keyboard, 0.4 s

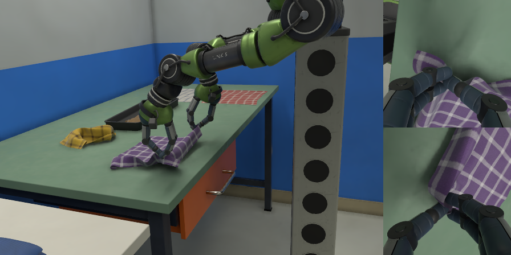R -3 345 1196, -39 92 -6, -89 -40 -21, 0, tips 0 -6 147, 12 6 148, -12 6 148. L -100 348 955, 4 99 10, -99 3 12, 0, tips 0 3 144, 12 -2 144, -12 -7 147. Base. Camera 1204, -1 28 96, 100 5 0

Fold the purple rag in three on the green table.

R> d20 f4 w8 k1 e2 l1 L> d20 f4 w8 k1 l1
